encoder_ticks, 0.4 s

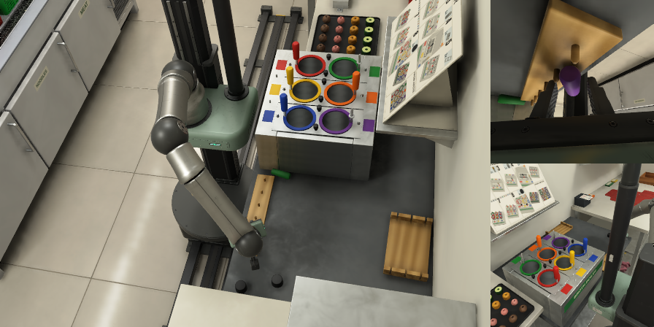R joints -14 65 32 80 -18 84 18, 410 272 31, -62 -27 -74, 48 -88 -9, 40. Torso joints 463. Base. Camera 1207 606 1501, -56 -21 -80, -21 97 -11
1894,2789,2408,2960,1849,2999,2253,40,463,0,0,2048

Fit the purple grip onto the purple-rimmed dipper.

1894,2788,2408,2962,1849,2997,2253,0,463,0,0,2048
